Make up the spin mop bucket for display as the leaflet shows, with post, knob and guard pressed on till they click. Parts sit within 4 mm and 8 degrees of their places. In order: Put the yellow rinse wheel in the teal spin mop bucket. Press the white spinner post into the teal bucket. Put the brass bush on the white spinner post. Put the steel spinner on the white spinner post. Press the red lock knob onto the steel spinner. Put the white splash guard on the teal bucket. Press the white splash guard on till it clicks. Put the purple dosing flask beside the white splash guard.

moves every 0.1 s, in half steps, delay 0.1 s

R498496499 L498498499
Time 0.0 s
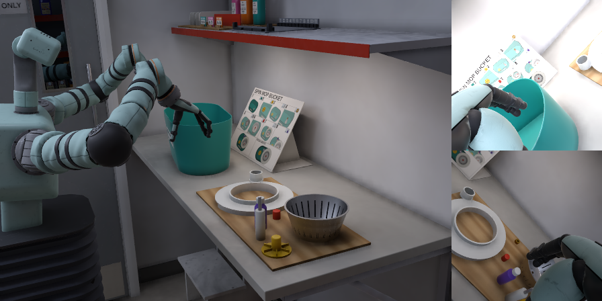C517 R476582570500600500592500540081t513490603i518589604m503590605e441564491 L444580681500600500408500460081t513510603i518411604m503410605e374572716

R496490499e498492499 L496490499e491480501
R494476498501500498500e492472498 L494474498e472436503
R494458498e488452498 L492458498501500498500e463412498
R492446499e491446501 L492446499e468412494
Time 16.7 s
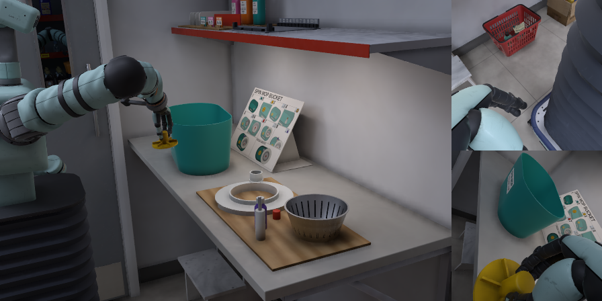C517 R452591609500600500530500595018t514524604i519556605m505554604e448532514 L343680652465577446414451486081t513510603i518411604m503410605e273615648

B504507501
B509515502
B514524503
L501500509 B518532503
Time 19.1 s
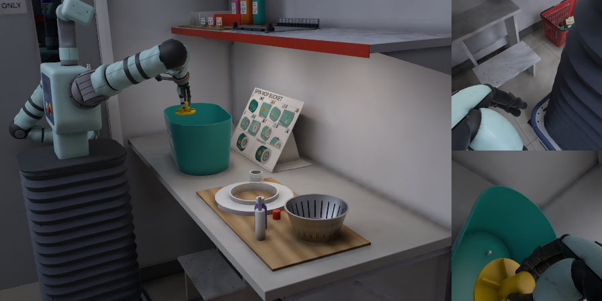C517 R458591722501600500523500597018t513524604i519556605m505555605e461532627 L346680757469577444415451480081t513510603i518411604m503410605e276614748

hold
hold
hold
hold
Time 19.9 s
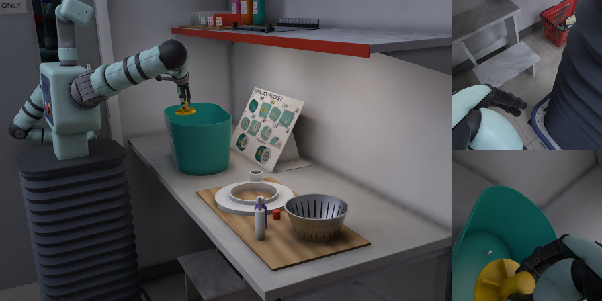C517 R458591723500600500522500597018t512524604i519555605m505555605e461532628 L346680757469577444415451480081t513510603i518411604m503410605e276615748

R503498588500488500500
R506498597501482498500
R507498600501478498500
R505498599503478499500
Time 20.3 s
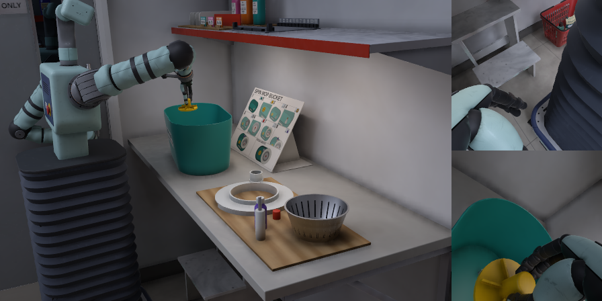C517 R459592745500600499509501600018t512524604i519555605m505555605e465536650 L346680757469577444415451480081t513510603i518411604m503410605e276615748

R506504597503478499500
R505514595503478499500
R503540577503480499500
R503566557503480499500
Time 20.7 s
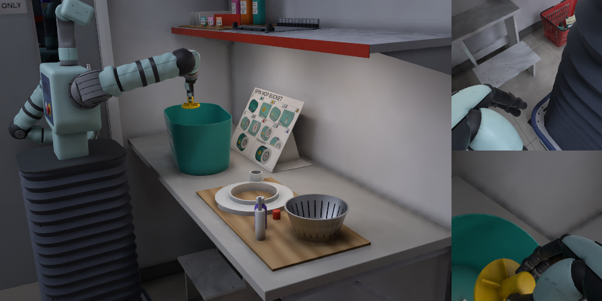C517 R460595764500600499495501600018t512524604i519555605m505555605e464542666 L346680757469577444415451480081t513510603i518411604m503410605e276615748

R502586531503478499500
R501594509503478499500e496572520
R499596497503480499500
R500596496501480498500
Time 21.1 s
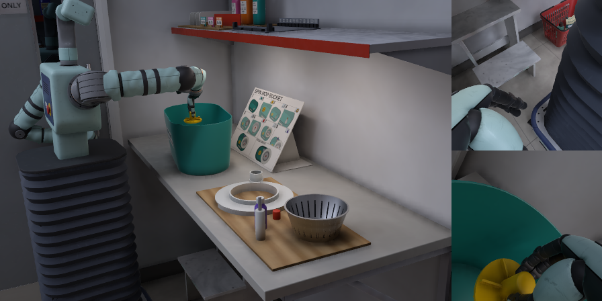C517 R461614770500600500479500598018t512524604i519555605m505555605e463558675 L346680757469577444415451480081t513510603i518411604m503410605e276615748

R499594497501480498500
R498588499501482498500
R499568497501490498500
R499544497
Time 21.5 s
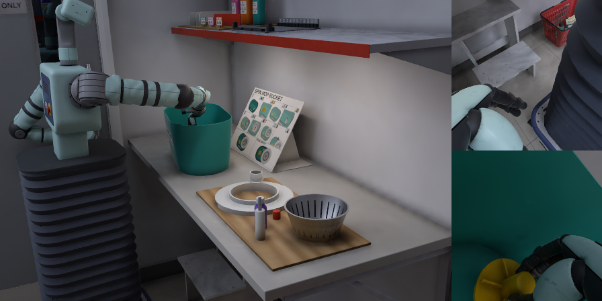C517 R460635770500600500465500594018t512524604i519555605m505555605e459574678 L346680757469577444415451480081t513510603i518411604m503410605e276615748

R499520497
R499504497500500500500
R499498497
hold
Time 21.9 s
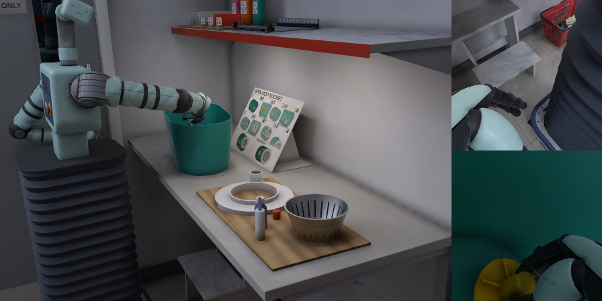C517 R460640770500600500465500594018t512524604i519555605m505555605e458579679 L346680757469577444415451480081t513510603i518411604m503410605e276614748

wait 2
R499498497498500499500
R497502497493500497500
R497506497490500498500
R499506497494500500500
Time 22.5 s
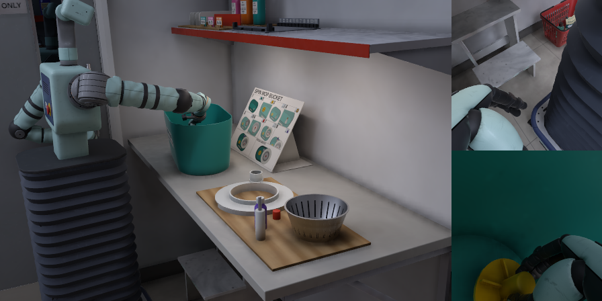C517 R460640770501600497464503593018t512524604i519555605m505555605e457578680 L346680757469577444415451480081t513510603i518411604m503410605e276615748

R499506497
R499508497
R499508497
R499508497
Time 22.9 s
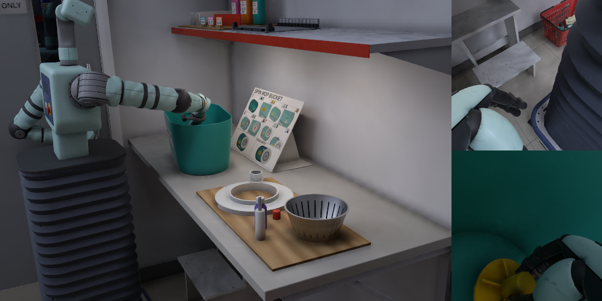C517 R460643769502600494464506593018t512524604i519555605m505555605e456579682 L346680757469577444415451480081t513510603i518411604m503410605e276615748

R499508497
R499508497
R499508497t502516495
R499508497
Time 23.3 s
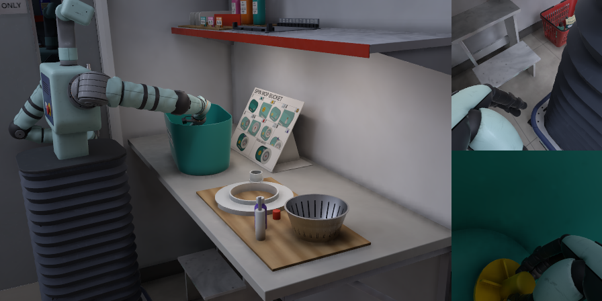C517 R460645769502600494464506593018t512524604i519555605m505555605e455581682 L346680757469577444415451480081t513510603i518411604m503410605e276615748

R499508497
R499506497
R499504497
hold
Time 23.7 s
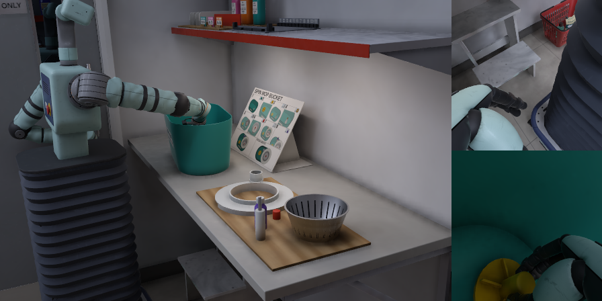C517 R460648769501600494464506593018t513524604i519555605m505555605e455583683 L346680757469577444415451480081t513510603i518411604m503410605e276615748

hold
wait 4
R502496496
hold
hold
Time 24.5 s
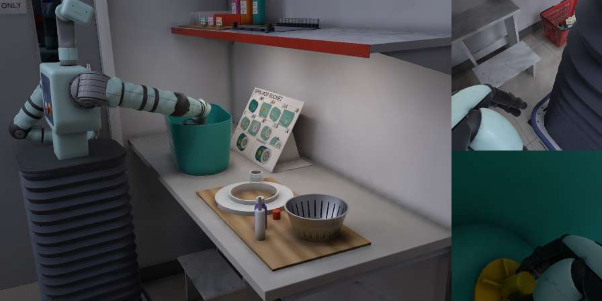C517 R461648769502600494464506593018t513524604i519555605m505555605e455583683 L346680757469577444415451480081t513510603i518411604m503410605e276615748

Rt501514495i500493498m500494497
Rt501506498i500497499m500498499
Rt500499500i500501500m500501500
Rt500499500
Rt500498500i499502500m500502500
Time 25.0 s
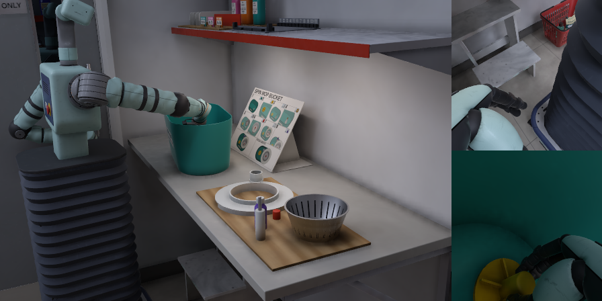C517 R461648769502600494464506593021t513522604i520557605m505556605e455583683 L346680757469577444415451480081t513510603i518411604m503410605e276615748

Rt500498500i499502500m500502500
Rt500495500i500505500m500505500
Rt500495500i500505500
Ri501503500
hold
Rm501501500
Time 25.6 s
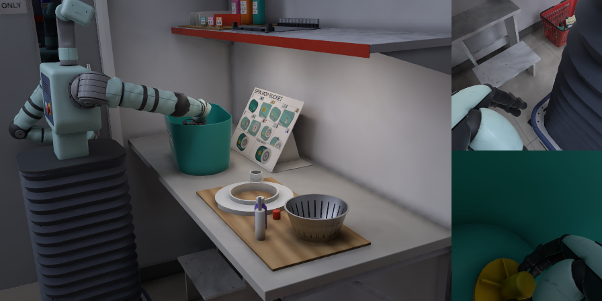C517 R461648769502600494464506593033t512517604i520562605m505562605e455583683 L346680757469577444415451480081t513510603i518411604m503410605e276615748

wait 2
E496505
E480525
E458552
E442571
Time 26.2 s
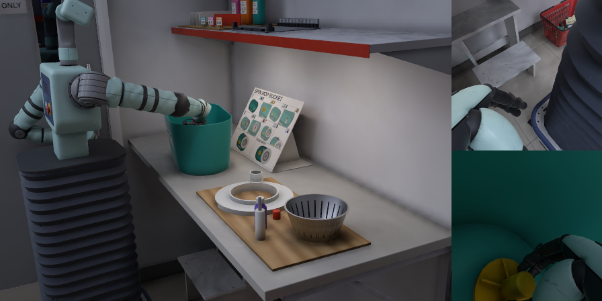C517 R461648769502600494464506593033t512517604i520562605m506562605e455583683 L346680757469577444415451480081t513510603i518411604m503410605e276615748

R499498497 E444570
E462548
hold
R498496498
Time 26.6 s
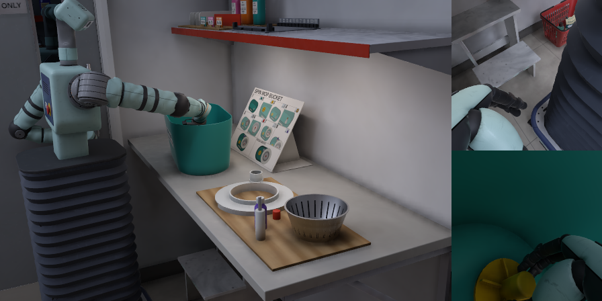C517 R461648769502600494464506593033t512517604i520562605m506562605e455583683 L346680757469577444415451480081t513510603i518411604m503410605e276615748

hold
hold
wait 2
R498460498t500497500i500503500m500503500e513468495
R498420498t500491500i500508500m500509500
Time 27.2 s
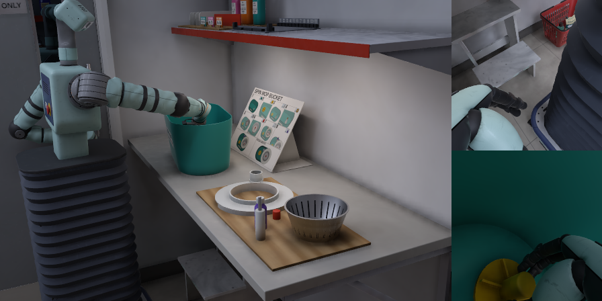C517 R461648769502600494464506593033t512517604i520562605m506562605e455583683 L346680757469577444415451480081t513510603i518411604m503410605e276615748

R500402496500502500500
R500394498500506500500
R498392498500516500500
R498392496500526502500
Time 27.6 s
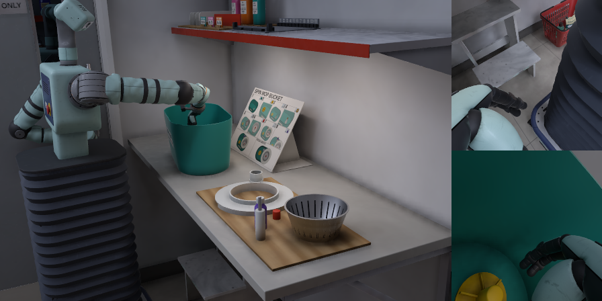C517 R461628769502600495467506594048t512509604i520569605m506570605e460570680 L346680757469577444415451480081t513510603i518411604m503410605e276614748

R501392492500530502500e510414479
R504398482500530500500e507410473
R511414455500530500500
R518434428500530502500
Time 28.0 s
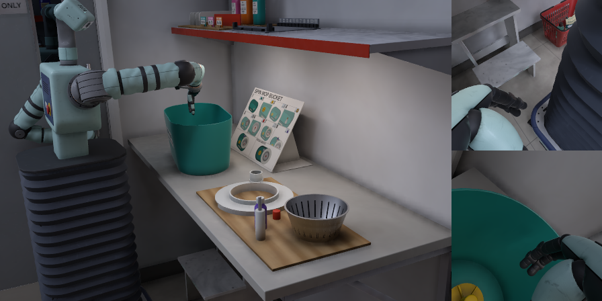C517 R461606768501600495488505599050t512508604i520570605m506571605e462551675 L346680757469577444415451480081t513510603i518411604m503410605e276614748

R524462408502530502500
R527486398500530500500
R528496396500530500500
R528498396500528502500
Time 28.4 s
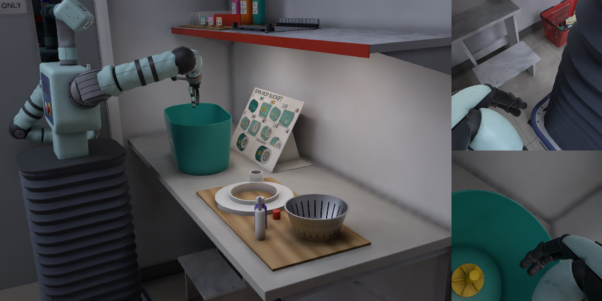C517 R466597749500600496511504599050t512508604i520570605m506571605e465540656 L346680757469577444415451480081t513510603i518411604m503410605e276614748

R528500396498528502500
R528500396498530500500
R528500396498530500500
R528500396500530500500e472488410
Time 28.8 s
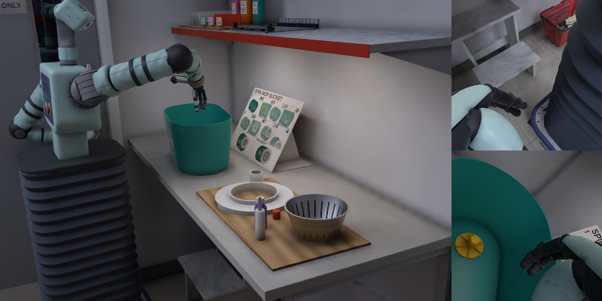C517 R473597727499600497533504594050t512508604i520570605m506571605e464536634 L346680757469577444415451480081t513510603i518411604m503410605e276614748

R528500396500530500500
R528500396498530500500
R528500396498530500500
R528500396498530500500
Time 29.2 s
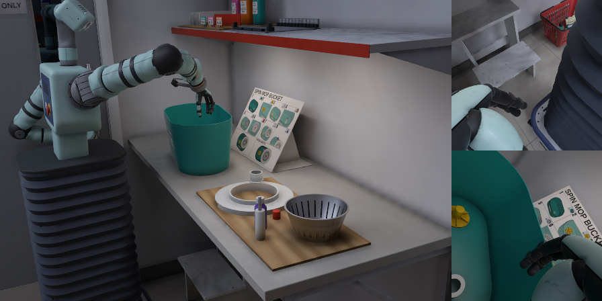C517 R479597705498600498554503584050t512508604i520570605m506571605e457535615 L346680757469577444415451480081t513510603i518411604m503410605e276615748

R530500397498530500500
R529500399498530500500
R527500398498530500500
R527502398498530500500
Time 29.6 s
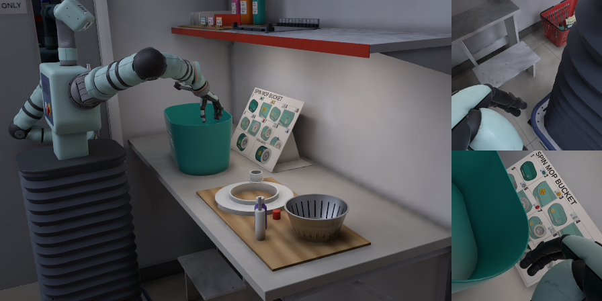C517 R486597679498600499574502567050t512508604i520570605m506571605e443536595 L346680757469577444415451480081t513510603i518411604m503410605e276615748

R527502398498530500500
R527504400498530500500
R527506402500530500500
R527508400500530500500
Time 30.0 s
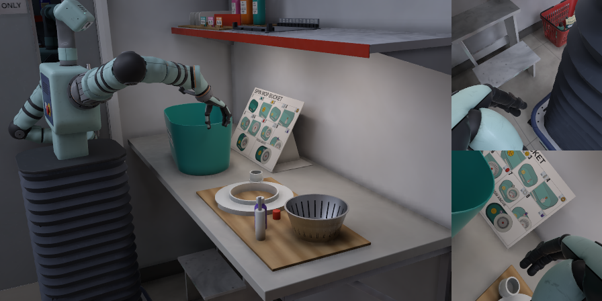C517 R492598660498600499586503551050t512508604i520570605m506571605e434537588 L346680757469577444415451480081t513510603i518411604m503410605e276615748

R527508400498530498500
R527508402498530498500
R527510400498530500500
R527510400498530500500e475506487
